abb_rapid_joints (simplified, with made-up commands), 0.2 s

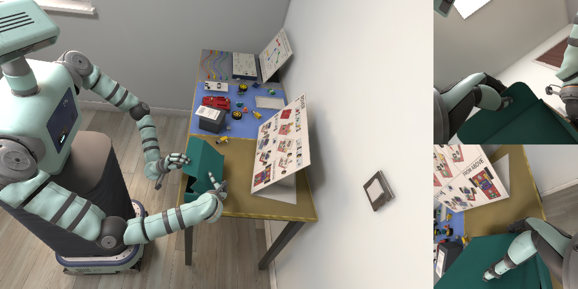R joints 50 24 -15 63 99 -84 98, 617 -86 905, -13 97 -18, 60 -7 -80, 81, tips 13 -11 103, 18 89 104, 5 93 105. L joints 50 15 -78 77 -72 -97 155, 503 -62 975, 92 -32 20, 20 -3 -98, 0, tips 14 -41 102, 18 -52 105, 4 -51 105. Torso joints 246. Base. Camera 520 -601 1691, 10 66 -74, 99 -5 9
T_ROB_R: MoveAbsJ [50.2,24.2,-14.9,63.2,99.4,-83.6,97.7], v10, fine, tool0;
T_ROB_R: g_MoveTo 80.6;
T_ROB_R: Set_thumb [12.8,-11.0,103.0];
T_ROB_R: Set_index [17.7,88.8,103.9];
T_ROB_R: Set_middle [4.8,92.6,104.9];
T_ROB_L: MoveAbsJ [50.0,15.4,-77.8,77.1,-71.8,-96.8,154.6], v10, fine, tool0;
T_ROB_L: g_MoveTo 0.0;
T_ROB_L: Set_thumb [14.0,-41.0,102.3];
T_ROB_L: Set_index [17.9,-52.3,104.6];
T_ROB_L: Set_middle [4.0,-50.5,105.0];
Set_torso [245.8];
Set_base [0.0,0.0,0.0];

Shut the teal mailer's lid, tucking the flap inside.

T_ROB_R: MoveAbsJ [50.4,24.1,-14.9,62.9,99.5,-83.7,97.6], v10, fine, tool0;
T_ROB_R: Set_thumb [13.3,-10.2,103.0];
T_ROB_R: Set_index [17.5,88.1,104.5];
T_ROB_R: Set_middle [2.9,88.9,105.1];
T_ROB_L: MoveAbsJ [49.6,14.3,-77.6,74.1,-72.5,-97.4,156.8], v60, fine, tool0;
T_ROB_L: Set_thumb [15.0,-54.9,95.3];
T_ROB_L: Set_index [16.9,-38.2,99.6];
T_ROB_L: Set_middle [3.9,-42.4,101.0];
Set_base [0.0,-0.2,0.0];
